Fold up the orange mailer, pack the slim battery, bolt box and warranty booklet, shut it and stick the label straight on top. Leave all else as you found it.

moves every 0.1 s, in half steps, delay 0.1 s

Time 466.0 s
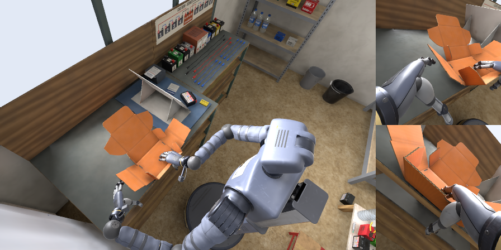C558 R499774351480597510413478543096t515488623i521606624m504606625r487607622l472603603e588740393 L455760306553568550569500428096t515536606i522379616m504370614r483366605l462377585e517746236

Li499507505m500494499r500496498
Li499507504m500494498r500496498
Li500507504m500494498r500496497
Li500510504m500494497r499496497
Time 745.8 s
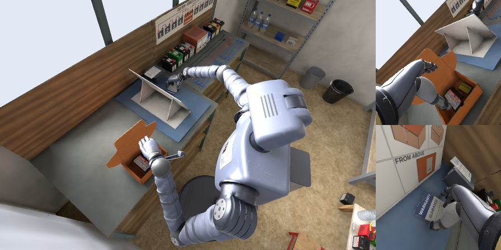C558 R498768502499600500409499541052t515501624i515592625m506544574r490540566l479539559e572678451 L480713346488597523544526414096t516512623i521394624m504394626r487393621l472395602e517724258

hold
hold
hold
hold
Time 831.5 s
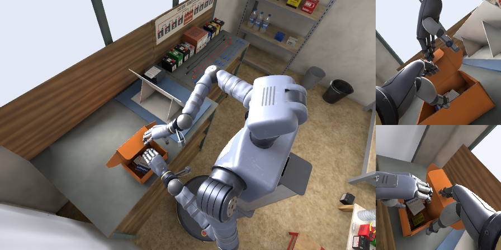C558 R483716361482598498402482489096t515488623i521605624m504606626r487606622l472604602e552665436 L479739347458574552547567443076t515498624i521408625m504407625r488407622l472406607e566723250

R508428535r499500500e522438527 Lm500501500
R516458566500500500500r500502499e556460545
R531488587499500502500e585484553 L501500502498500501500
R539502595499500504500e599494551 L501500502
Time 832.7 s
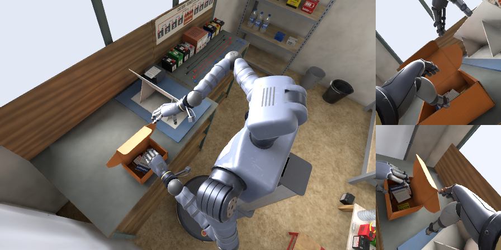C558 R492709385480598498403480490096t515488623i521605624m504607626r487607621l472604602e577655451 L480739347458575552547567442076t515498624i521408625m504408625r488407622l472406607e566723251

R499502504
hold
L500500500
hold
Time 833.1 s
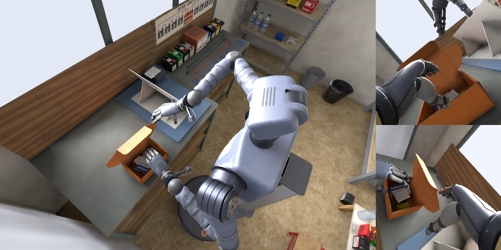C558 R492709386480598498403480490096t515488623i521605624m504607626r487607621l472604602e577655451 L480739347458575552547567442076t515498624i521408625m504408625r488407622l472406607e566724251

hold
R485508535 L468496505510500507500
R471518568 L436494510518500514500
R467534574 L428494516519500515500
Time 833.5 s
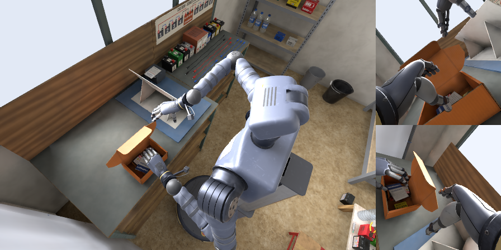C558 R489711393480598498403479490096t515488623i521605624m504607626r487607621l472604602e580655452 L473738348454568557543573447076t515498624i521408625m504408625r488407622l472406607e557725248

R474548561501498502500 L434494525519498515500
R489562534 L445496532519498515500
R499570511e496536495 L456496535516500514500
R502574499 L475498522511500509500
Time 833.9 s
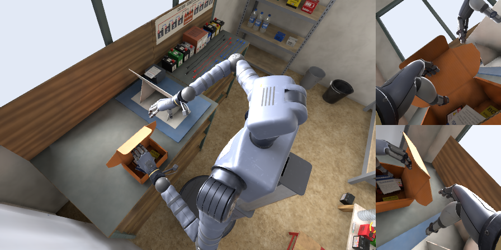C558 R485724401479598498403479489096t515488623i521605624m504607626r487607621l472604602e582661452 L460737355447555565535584458076t515498624i521408625m504408625r488407622l472406607e540727250

R505572495
R523548479499502504500
R539520462498504509500
R542510451499506517500
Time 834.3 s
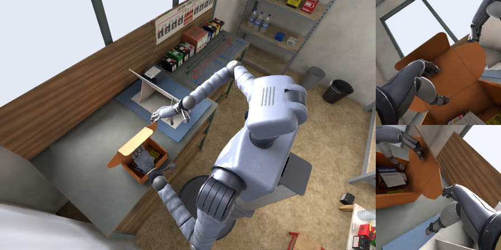C558 R491735396474597497404474491096t515488623i520606624m504607626r487607621l472604602e585672450 L459737356446552566533585460076t515498624i521408625m504408625r488408622l472406607e539727250

R536514442498508523500
R521518442500510529500e529584471
R507520442499510534500e522588461 Lr500498500
R492520442500512535500e513594449
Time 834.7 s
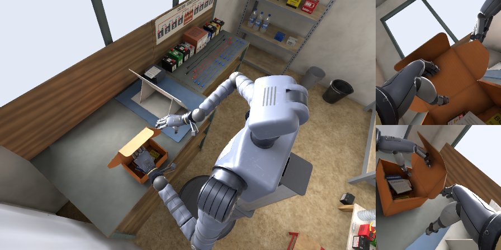C558 R494738385456590499410456497096t515488623i520606624m504607626r487607621l472604602e592689444 L459737356446552566533585460076t515498624i521408625m504408625r488409622l472406607e539727250

R482518443500514535500i502499501e500592440 L503500497498502499500
R469514442500514531500 L520500474490502493500r500498500
R466510445503516524500 L537502446484500486500
R499504451503516518500 L548504433481500483500r500501500
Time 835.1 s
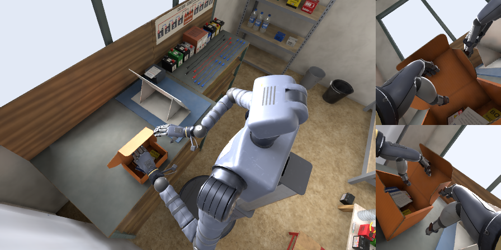C558 R488741374437578505423437507096t515488623i520604625m504607626r487607621l472604602e590707430 L464737350449560562538580454076t515498624i521408625m504408625r487407622l472406607e545726246

R534498459501514512500i503502500e512538461 L547502437481500483500r500501500
R531498477502510506500 L529500463487500489500
R511500495 L509500489
Ri501502500
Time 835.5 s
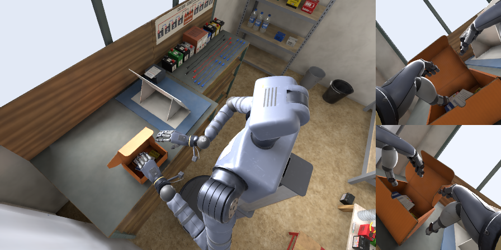C558 R493740369433574511427432512096t515488623i522604625m504607626r487607621l472604602e592713425 L471738341455569556544572446076t515498624i521408625m504408625r487407622l472406607e554722241

Ri500503499
hold
hold
R501500496i500501500
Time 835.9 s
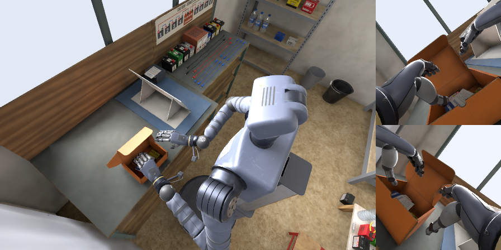C558 R492740369434574511427433512096t515488623i522607624m504607626r487607621l472604602e592713425 L470738341455569556544572446076t515498624i521408625m504408625r487407622l472406607e554722241

L500500500
R499502496
Ri500501500 L499500498
R499500498
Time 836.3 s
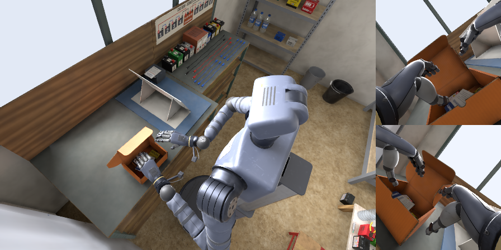C558 R492741368434574511427433512096t515488623i521606624m504607626r487607621l472604602e591713425 L470738341455569556544572446076t515498624i521408625m504408625r487407622l472406607e554722241

Ri500501500
Ri500499500 Le509502510
Le519504517
Le524506525
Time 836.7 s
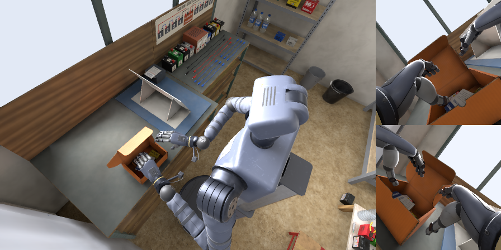C558 R492741368434574511427433512096t515488623i521603625m504607626r487607621l472604602e591713425 L470738341455569556544572446076t515498624i521408625m504408625r487407622l472406607e556723243

Ri501503499 Le527508528
Ri501505498 Le530508533
Ri501506498 Le534506540
Ri501506498 Le537506552
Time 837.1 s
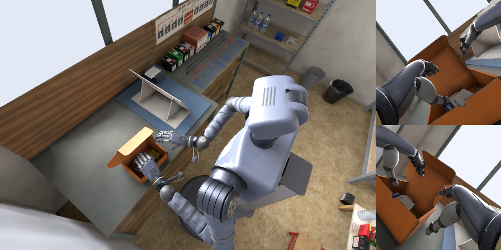C558 R492741368434574511427433512096t515488623i521604625m504607626r487607621l472604602e591713425 L470738341455569556544572446076t515498624i521408625m504408625r487407622l472406607e563724250

Ri501506498 Le536506554
hold
hold
hold
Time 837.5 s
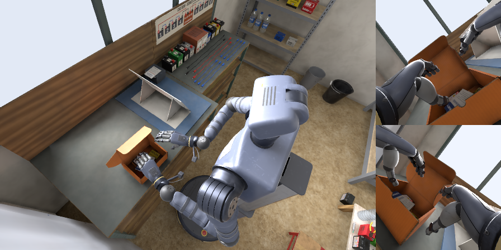C558 R492741368434574511427433512096t515488623i521608623m504607626r487607621l472604602e591713425 L470738341455569556544572446076t515498624i521408625m504408625r487407622l472406607e567725257

R522500483501506504500 L490498478498512494500
R544500471502512506500i501500500 L482494457496524487500e423490409
R535500476501508504500i500498501 L479490448498528484500
R512498490501504502500 L479492446498528484500
